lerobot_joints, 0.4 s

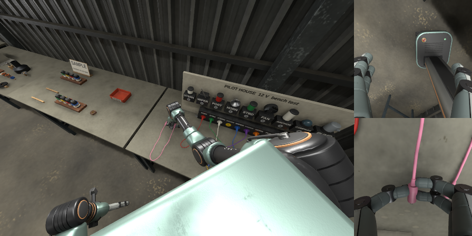R joints 24 -3 63 -5 -84 -52, 560 -227 37, 7 -5 -100, 59 81 0, 6, tips 0 -13 128, 12 10 130, -12 10 130. L joints -33 7 139 7 -105 91, 232 248 131, 0 -1 -100, -9 -100 1, 126, tips 0 75 145, 12 -74 147, -12 -74 147. Torso joints 906. Base. Head -26 53. Camera 119 -32 798, 54 -26 -80, -44 -90 0
{"right_j1.pos": 24.2, "right_j2.pos": -2.6, "right_j3.pos": 63.3, "right_j4.pos": -5.3, "right_j5.pos": -83.5, "right_j6.pos": -52.4, "right_grip.pos": 5, "right_thumb_x.pos": 0.0, "right_thumb_y.pos": -12.8, "right_thumb_z.pos": 128.0, "right_index_x.pos": 11.5, "right_index_y.pos": 10.2, "right_index_z.pos": 130.1, "right_middle_x.pos": -11.5, "right_middle_y.pos": 10.4, "right_middle_z.pos": 129.6, "left_j1.pos": -33.4, "left_j2.pos": 7.2, "left_j3.pos": 138.7, "left_j4.pos": 7.0, "left_j5.pos": -105.1, "left_j6.pos": 90.8, "left_grip.pos": 100, "left_thumb_x.pos": 0.0, "left_thumb_y.pos": 75.1, "left_thumb_z.pos": 145.4, "left_index_x.pos": 11.5, "left_index_y.pos": -74.1, "left_index_z.pos": 146.5, "left_middle_x.pos": -11.5, "left_middle_y.pos": -74.1, "left_middle_z.pos": 146.5, "t1.pos": 905.6, "forward.pos": 0.0, "left.pos": 0.0, "turn_left.pos": 0.0, "pan.pos": -25.8, "tilt.pos": 53.4}

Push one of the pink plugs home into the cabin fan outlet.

{"right_j1.pos": 12.2, "right_j2.pos": 1.8, "right_j3.pos": 89.2, "right_j4.pos": -0.8, "right_j5.pos": -97.0, "right_j6.pos": -57.3, "right_grip.pos": 0, "right_thumb_x.pos": 0.0, "right_thumb_y.pos": 9.2, "right_thumb_z.pos": 110.9, "right_index_x.pos": 11.5, "right_index_y.pos": -9.4, "right_index_z.pos": 116.8, "right_middle_x.pos": -11.5, "right_middle_y.pos": -10.5, "right_middle_z.pos": 116.4, "left_j1.pos": -33.5, "left_j2.pos": 7.0, "left_j3.pos": 138.8, "left_j4.pos": 6.8, "left_j5.pos": -105.1, "left_j6.pos": 90.7, "left_grip.pos": 100, "left_thumb_x.pos": 0.0, "left_thumb_y.pos": 75.2, "left_thumb_z.pos": 145.4, "left_index_x.pos": 11.5, "left_index_y.pos": -74.1, "left_index_z.pos": 146.5, "left_middle_x.pos": -11.5, "left_middle_y.pos": -74.1, "left_middle_z.pos": 146.5, "t1.pos": 905.6, "forward.pos": 0.0, "left.pos": 0.0, "turn_left.pos": 0.0, "pan.pos": -25.8, "tilt.pos": 53.3}
